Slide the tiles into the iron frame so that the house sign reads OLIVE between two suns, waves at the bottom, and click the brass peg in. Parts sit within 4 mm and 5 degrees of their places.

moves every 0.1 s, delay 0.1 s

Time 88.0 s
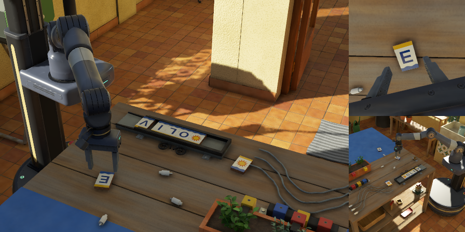C534 R448733517500600500401500514066e419656594

hold
R500500501
R500499501
hold
hold
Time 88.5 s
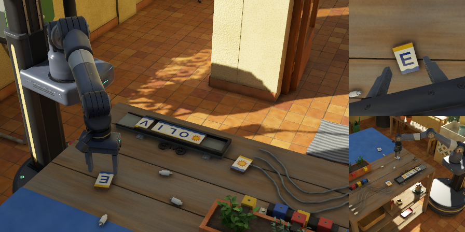C534 R448734516500600500401500514066e419657594

hold
hold
R500498502
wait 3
R499501500
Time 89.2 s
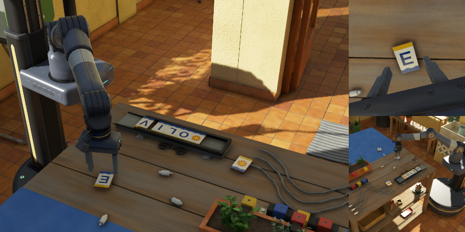C534 R448734517500600500401500514066e419656594

R499504500
R499511500
R500517500
R500518500
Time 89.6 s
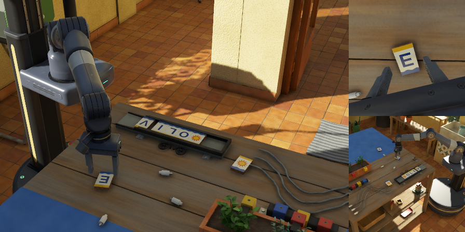C534 R448738516500600500401500514066e420659593

R500516501
R499510501
R499504501
hold
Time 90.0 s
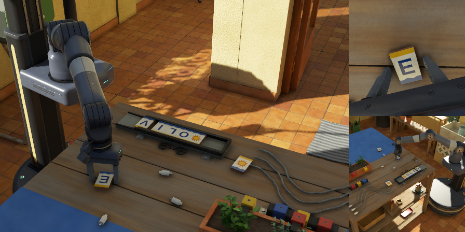C534 R448744516500600500401500514066e420661592

R500499501500500500474
hold
hold
hold
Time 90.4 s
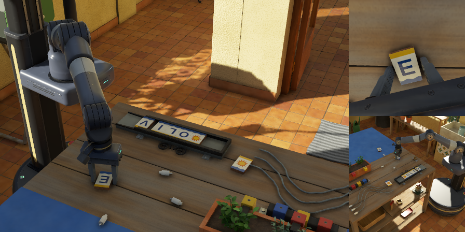C534 R448744516500600500401500514051e420661592

hold
hold
R499499501500500500494
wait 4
R500496501
R500492501
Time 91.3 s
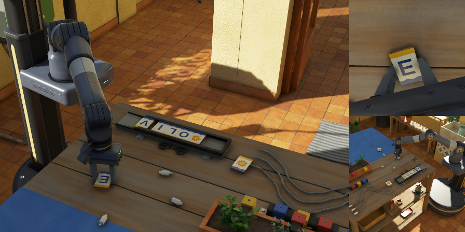C534 R448744516500600500401500514045e420661592

R500481501
R500472504
R501466512500501500500
R502467521500502500500
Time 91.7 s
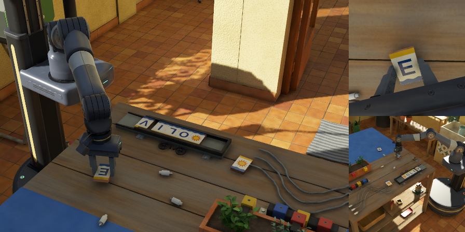C534 R448733518500600500401500515045e419654595

R504475532500503500500
R505486543501505500500
R506494548501505500500
R507497551500505500500
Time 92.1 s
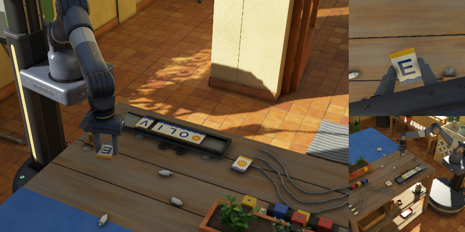C534 R450726535500600500402500521045e419636607

R506499550500506500500
R506499551501506500500
R506499551501505500500
R506499550500505500500
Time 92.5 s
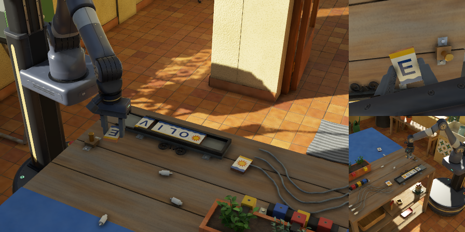C534 R452726555500600500404500528045e419626618

R507499550500506500500
R507499550501506500500
R506500550501505500500
R506501549501505500500
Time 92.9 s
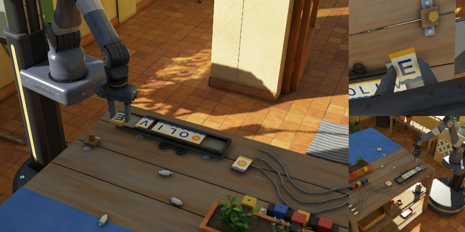C534 R455726577500600500407500536045e418617631

R505504543501505500500
R504509535500504499500
R503514522500502499500
R501517511
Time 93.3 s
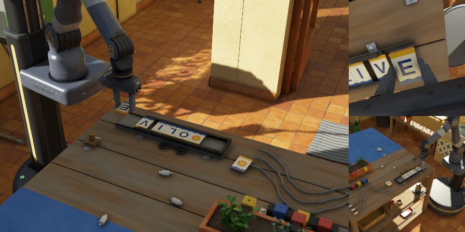C534 R457729594500600500409500542045e417613641

R500514504
R500507501500501500500
R500502500
R499500499500500500500
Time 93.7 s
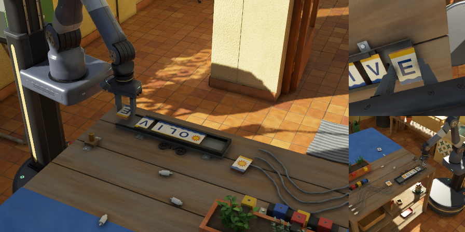C534 R457734596500600500410500543045e419614639

R499500500
hold
hold
hold
R499499499
